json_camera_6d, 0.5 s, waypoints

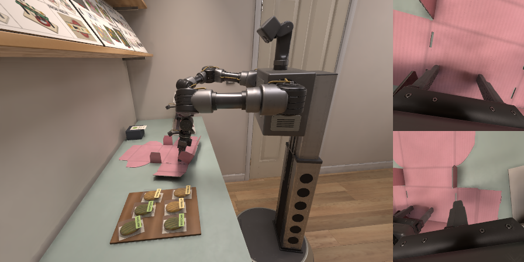R -129 -15 1231, -16 96 22, -8 -24 97, 0. L -88 145 1089, -17 90 40, 15 -37 91, 89. Base. Camera 552, -5 -93 -37
{"right": {"position": [-0.129, -0.015, 1.231], "rotation": [-0.984, -0.135, -0.112, -0.078, -0.238, 0.968], "gripper": 0.000}, "left": {"position": [-0.088, 0.145, 1.089], "rotation": [-0.974, -0.214, 0.076, 0.154, -0.375, 0.914], "gripper": 0.089}, "base": [0.000, 0.000, 0.000]}

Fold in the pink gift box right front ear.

{"right": {"position": [-0.023, -0.031, 1.262], "rotation": [-0.889, -0.121, -0.442, -0.361, -0.407, 0.839], "gripper": 0.000}, "left": {"position": [-0.088, 0.156, 1.094], "rotation": [-0.975, -0.209, 0.080, 0.155, -0.374, 0.914], "gripper": 0.090}, "base": [0.000, 0.000, 0.000]}
